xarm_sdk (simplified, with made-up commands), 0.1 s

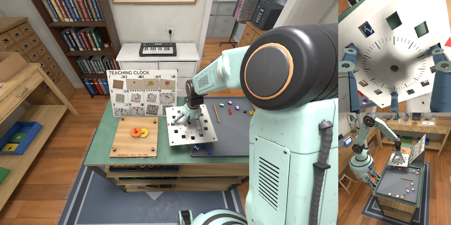R 465 100 118, 4 0 -100, 81 58 3, 142, tips 0 -87 144, 75 43 144, -75 43 144. Base. Head 0 50. Camera 47 210 702, 64 0 -77, 0 -100 0
arm.set_servo_cartesian([464.6, 100.4, 117.6, 178.0, 1.6, 125.7])
arm.set_gripper_position(850)
arm.move_thumb(0.0, -86.8, 143.8)
arm.move_index(74.8, 43.3, 143.9)
arm.move_middle(-74.8, 43.1, 143.9)
base.move(0.0, 0.0, 0.0)
head.move(0.0, 50.0)

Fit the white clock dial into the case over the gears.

arm.set_servo_cartesian([463.5, 141.9, 118.4, 178.0, 0.4, 112.3])
arm.move_thumb(-0.5, -71.8, 148.7)
arm.move_index(55.2, 32.2, 151.1)
arm.move_middle(-53.3, 30.1, 150.9)
head.move(0.1, 50.0)
